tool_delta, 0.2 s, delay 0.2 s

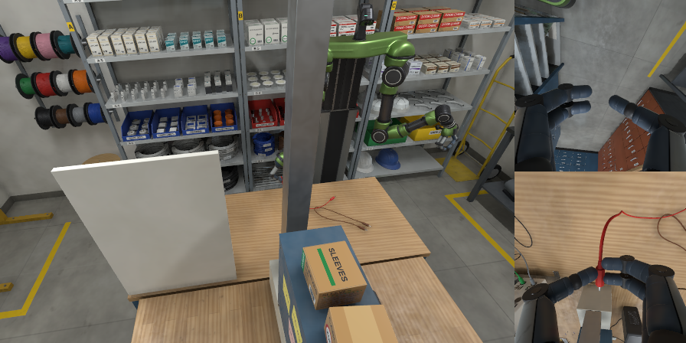R 88 851 980, -8 99 -10, 97 10 23, 5, tips 0 -12 128, 12 10 130, -12 10 131. L 1065 961 1360, 7 97 -21, 95 0 30, 22, tips 0 20 130, 12 -19 131, -12 -19 130. Base. Camera 1113, -2 63 78, 100 3 0

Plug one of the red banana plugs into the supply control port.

R500502499500500500495t500506497i500495497m500493496 L500502501t500500500i500499499m500499500 B500494500
